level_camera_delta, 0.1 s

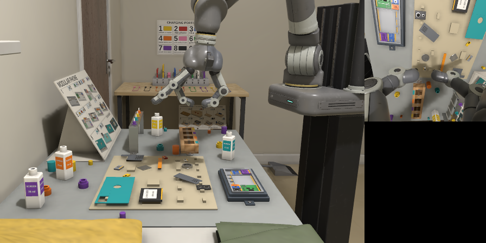R 48 194 1043, -8 100 0, -99 -8 -9, 20, tips 0 -23 158, 30 125 157, 0 21 160, -30 115 165. Camera 407, 0 23 97, 100 -2 0

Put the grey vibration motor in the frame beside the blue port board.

R468496504500459500501t500500500i500500500m500500500r500506494
